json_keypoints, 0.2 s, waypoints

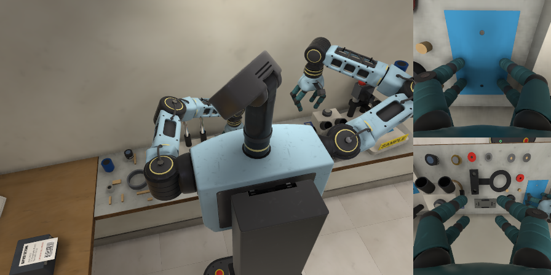R 378 -302 1121, -1 0 -100, 0 100 0, 42, tips 19 -29 131, 19 29 131, -19 29 131, -19 -29 131. L 467 -46 867, 0 0 -100, -1 100 0, 50, tips 19 33 131, 19 -33 131, -19 -33 131, -19 33 131. Base. Camera -397 161 1875, 68 -7 -73, -18 -98 -8
{"right": {"points": [378.9, -301.5, 1240.8, 378.2, -332.7, 1120.9, 378.4, -270.8, 1120.8], "thumb": [19.0, -29.1, 131.5], "index": [18.6, 29.1, 130.6], "middle": [-18.6, 29.5, 131.3], "ring": [-18.6, -28.9, 130.6]}, "left": {"points": [466.7, -46.7, 987.5, 466.6, -11.3, 867.6, 467.5, -81.1, 867.4], "thumb": [18.5, 32.7, 131.1], "index": [18.6, -33.2, 130.9], "middle": [-18.6, -33.3, 130.9], "ring": [-18.6, 32.9, 131.2]}, "base": [0.0, 0.0, 0.000]}

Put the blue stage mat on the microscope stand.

{"right": {"points": [379.0, -301.5, 1240.8, 378.2, -332.4, 1120.9, 378.5, -271.0, 1120.8], "index": [18.6, 29.4, 130.5], "middle": [-18.6, 29.4, 131.3], "ring": [-18.6, -28.8, 130.6]}, "left": {"points": [420.1, -45.6, 985.9, 419.1, -10.6, 865.7, 420.0, -81.6, 866.0], "thumb": [18.6, 32.9, 131.2], "index": [18.6, -32.8, 130.9], "middle": [-18.6, -32.9, 131.2], "ring": [-18.6, 32.5, 131.2]}}
